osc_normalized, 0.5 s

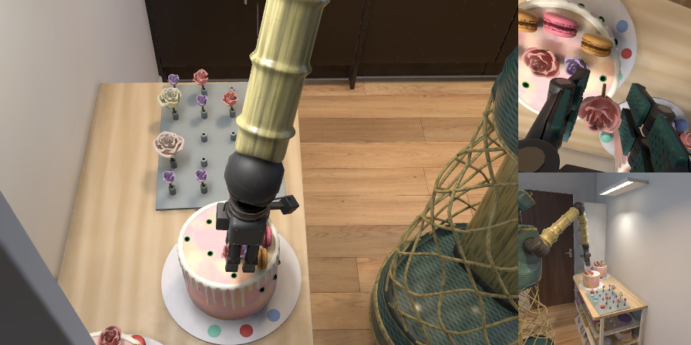R 742 -158 252, 9 -6 -99, 56 83 0, 43. Camera 1009 277 1169, -34 -49 -80, -82 58 0

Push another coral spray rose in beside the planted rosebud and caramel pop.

[0.013, -0.023, -0.180, 0.000, 0.000, -0.008, 0.24]
